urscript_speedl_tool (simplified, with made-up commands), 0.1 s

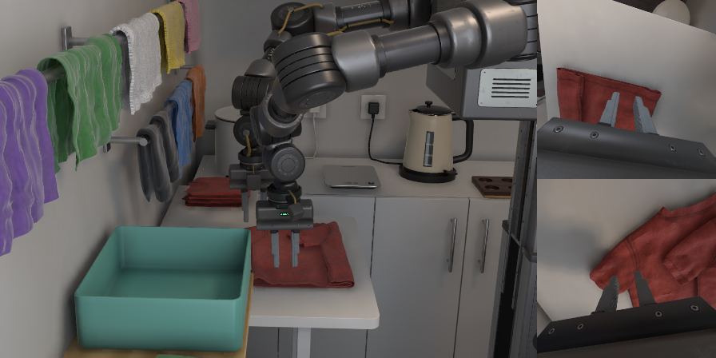R -23 587 1585, 3 100 0, 100 -3 1, 28. L 42 591 1346, 4 100 0, -100 4 -1, 25. Base. Camera 645, 0 30 95, 100 -1 0

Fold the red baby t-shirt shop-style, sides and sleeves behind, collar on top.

right: speedl(in_tool([0.007, -0.158, -0.004, 0.11, -0.03, 0.03]), a=5)
right: rq_move(190)
left: speedl(in_tool([0.013, 0.134, -0.001, -0.03, 0.02, -0.02]), a=5)
left: rq_move(189)
set_base([0.000, 0.000, 0.00])
